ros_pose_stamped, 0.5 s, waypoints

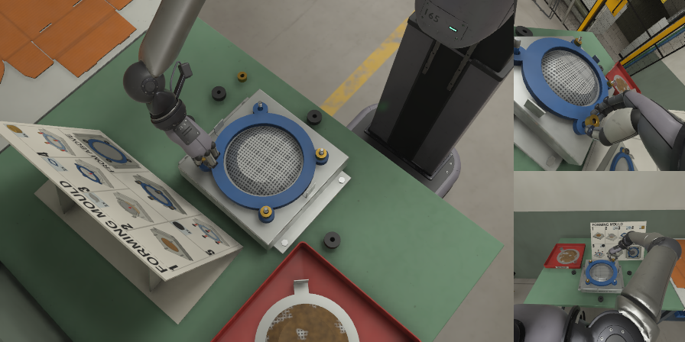R 550 -204 97, 0 0 -100, 0 100 0, 15, tips 13 25 104, 20 53 105, 6 52 105, -9 36 47. Base. Camera 768 176 991, -27 -29 -92, -68 74 -3
pose: {position: {x: 0.5497, y: -0.2039, z: 0.0966}, orientation: {x: 0.002, y: -1.000, z: 0.001, w: 0.002}}
gripper: {position: 0.0147}
thumb: {thumb_x: 0.0130, thumb_y: 0.0252, thumb_z: 0.1039}
index: {index_x: 0.0201, index_y: 0.0527, index_z: 0.1050}
middle: {middle_x: 0.0057, middle_y: 0.0524, middle_z: 0.1049}
ring: {ring_x: -0.0089, ring_y: 0.0359, ring_z: 0.0474}
base: {forward: 0.0000, left: 0.0000, turn_left: 0.000}

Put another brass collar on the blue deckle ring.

pose: {position: {x: 0.5503, y: -0.2037, z: 0.0795}, orientation: {x: 0.002, y: -1.000, z: 0.001, w: 0.001}}
gripper: {position: 0.0004}
thumb: {thumb_x: 0.0135, thumb_y: 0.0372, thumb_z: 0.0999}
index: {index_x: 0.0189, index_y: 0.0459, index_z: 0.1029}
middle: {middle_x: 0.0053, middle_y: 0.0455, middle_z: 0.1020}
ring: {ring_x: -0.0089, ring_y: 0.0360, ring_z: 0.0473}
base: {forward: 0.0000, left: 0.0002, turn_left: 0.000}
